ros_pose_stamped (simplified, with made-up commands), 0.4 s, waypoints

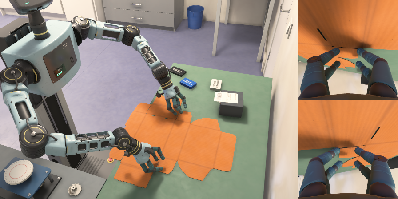R 630 -179 831, 54 24 -80, -13 97 20, 33, tips 18 -27 131, 19 23 130, -19 23 130, -19 -22 130. L 626 168 831, 55 -24 -80, 14 97 -19, 39, tips 18 27 131, 19 -27 131, -19 -28 131, -19 28 131. Base. Camera 896 -790 1770, -31 69 -65, 93 36 -7
right_pose: {position: {x: 0.6295, y: -0.1793, z: 0.8310}, orientation: {x: -0.035, y: 0.949, z: 0.117, w: 0.291}}
right_gripper: {position: 0.0330}
right_thumb: {thumb_x: 0.0184, thumb_y: -0.0265, thumb_z: 0.1311}
right_index: {index_x: 0.0186, index_y: 0.0227, index_z: 0.1303}
right_middle: {middle_x: -0.0186, middle_y: 0.0227, middle_z: 0.1303}
right_ring: {ring_x: -0.0186, ring_y: -0.0224, ring_z: 0.1303}
left_pose: {position: {x: 0.6255, y: 0.1685, z: 0.8308}, orientation: {x: 0.038, y: 0.948, z: -0.114, w: 0.293}}
left_gripper: {position: 0.0386}
left_thumb: {thumb_x: 0.0183, thumb_y: 0.0273, thumb_z: 0.1313}
left_index: {index_x: 0.0186, index_y: -0.0275, index_z: 0.1308}
left_middle: {middle_x: -0.0186, middle_y: -0.0280, middle_z: 0.1313}
left_ring: {ring_x: -0.0186, ring_y: 0.0279, ring_z: 0.1309}
base: {forward: 0.0000, left: 0.0000, turn_left: 0.000}

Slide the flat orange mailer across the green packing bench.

right_pose: {position: {x: 0.5807, y: -0.1572, z: 0.8297}, orientation: {x: -0.035, y: 0.958, z: 0.121, w: 0.257}}
right_gripper: {position: 0.0417}
right_thumb: {thumb_x: 0.0184, thumb_y: -0.0294, thumb_z: 0.1317}
right_index: {index_x: 0.0186, index_y: 0.0283, index_z: 0.1313}
right_middle: {middle_x: -0.0186, middle_y: 0.0283, middle_z: 0.1313}
right_ring: {ring_x: -0.0186, ring_y: -0.0280, ring_z: 0.1313}
left_pose: {position: {x: 0.5757, y: 0.1951, z: 0.8265}, orientation: {x: 0.033, y: 0.958, z: -0.115, w: 0.261}}
left_gripper: {position: 0.0411}
left_thumb: {thumb_x: 0.0191, thumb_y: 0.0297, thumb_z: 0.1318}
left_index: {index_x: 0.0186, index_y: -0.0277, index_z: 0.1310}
left_middle: {middle_x: -0.0186, middle_y: -0.0284, middle_z: 0.1313}
left_ring: {ring_x: -0.0186, ring_y: 0.0283, ring_z: 0.1312}
base: {forward: 0.0000, left: 0.0001, turn_left: 0.000}
